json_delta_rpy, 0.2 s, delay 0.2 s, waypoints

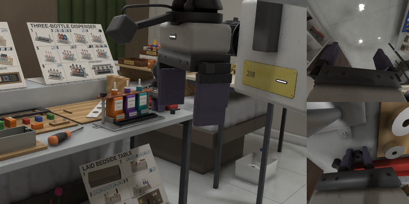R 111 -658 14, 0 0 -100, 42 -91 0, 26. L 506 347 294, 0 0 -100, 0 -100 0, 94. Base. Camera 719 740 400, -37 -90 -23, -93 38 4

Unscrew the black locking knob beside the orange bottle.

{"right": {"position": {"x": -0.1, "y": 0.4, "z": 7.0}, "rotation": {"roll": 0.1, "pitch": -0.1, "yaw": 0.8}, "grip": 0.35}, "left": {"position": {"x": -0.4, "y": 0.2, "z": -0.2}}, "base": {"forward": -0.1, "left": 0.2, "turn_left": 0.0}}
